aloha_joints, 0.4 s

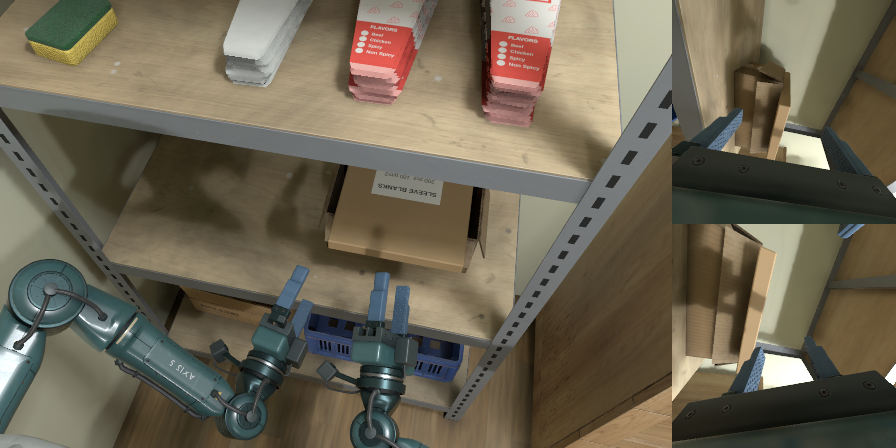R joints 46 57 -73 125 -45 -63 -21, 529 -197 177, 98 7 19, -19 50 85, 56. L joints 93 2 -123 107 -4 -95 33, 513 -59 132, 98 -17 -1, 1 0 100, 110. Torso joints 82. Camera 162 -209 922, 52 14 -84, 22 -97 -2
[1.623, 0.036, -2.154, 1.872, -0.066, -1.664, 0.574, 1.00, 0.797, 0.989, -1.267, 2.190, -0.777, -1.106, -0.374, 0.51, 0.082]

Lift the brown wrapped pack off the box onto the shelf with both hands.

[1.622, 0.035, -2.154, 1.871, -0.066, -1.664, 0.574, 1.00, 0.686, 0.910, -1.182, 2.214, -0.643, -1.388, -0.097, 0.51, 0.082]
